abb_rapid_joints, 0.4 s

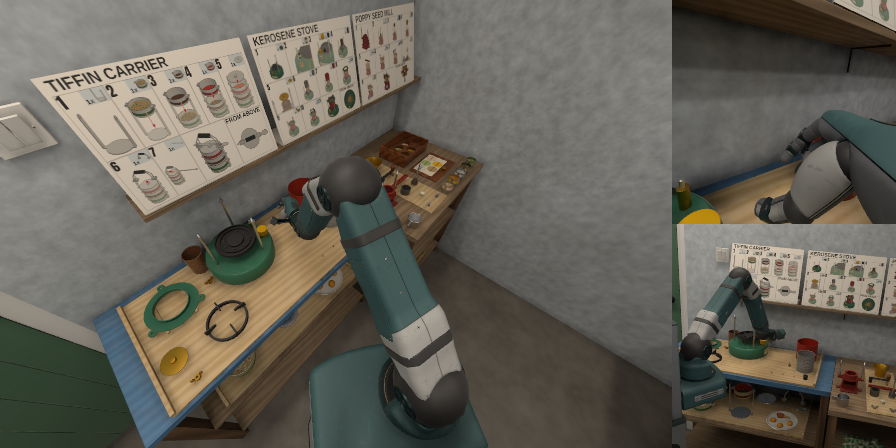R joints -22 43 109 -37 45, 664 280 127, 35 60 -72, 94 -24 26, 30, tips 15 15 124, 15 78 125, 6 43 74. Torso joints 624. Base. Camera 17 161 773, 65 -10 -75, -15 -99 0
MoveAbsJ [-21.9,42.7,109.1,-37.4,45.2], vmax, fine, tool0;
g_MoveTo 30.5;
Set_thumb [14.8,15.2,124.5];
Set_index [15.0,77.9,125.1];
Set_middle [6.0,43.4,74.0];
Set_torso [624.0];
Set_base [0.0,0.0,0.0];

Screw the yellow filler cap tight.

MoveAbsJ [-22.7,41.7,111.5,-38.7,45.4], vmax, fine, tool0;
g_MoveTo 30.3;
Set_thumb [15.0,14.7,124.5];
Set_middle [6.5,43.5,74.2];
Set_base [-0.1,0.0,0.0];
